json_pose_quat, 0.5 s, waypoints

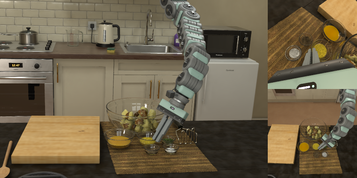R 781 -177 39, 16 -50 -85, -62 -73 30, 5. Base. Camera 2125 -480 620, -95 14 -27, 14 99 4
{"arm": {"position": [0.781, -0.177, 0.039], "rotation": [0.218, 0.915, -0.300, 0.161], "gripper": 0.005}, "base": [0.000, 0.000, 0.000]}

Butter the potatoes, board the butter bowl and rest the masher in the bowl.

{"arm": {"position": [0.795, -0.157, 0.079], "rotation": [0.204, 0.935, -0.231, 0.177], "gripper": 0.000}}
